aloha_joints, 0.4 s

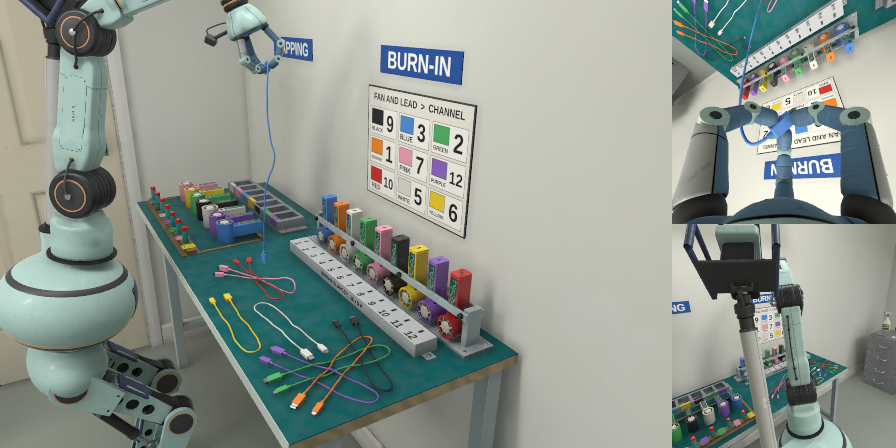R joints 36 -6 69 8 85 -63, 385 -220 558, 35 -20 -91, 83 51 21, 16, tips 0 -16 132, 14 9 131, -13 8 132. Torso joints 208. Base. Camera -102 -1432 683, 45 82 -37, 88 -48 -1
[0.622, -0.099, 1.197, 0.135, 1.479, -1.091, 0.11, 0.000, -0.016, 0.132, 0.014, 0.009, 0.131, -0.013, 0.008, 0.132, 0.208, 0.000, 0.000, 0.000]

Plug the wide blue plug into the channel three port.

[0.619, -0.065, 1.070, 0.133, 1.573, -1.077, 0.01, 0.000, -0.012, 0.129, 0.010, 0.007, 0.128, -0.007, 0.001, 0.127, 0.208, 0.000, 0.000, 0.000]
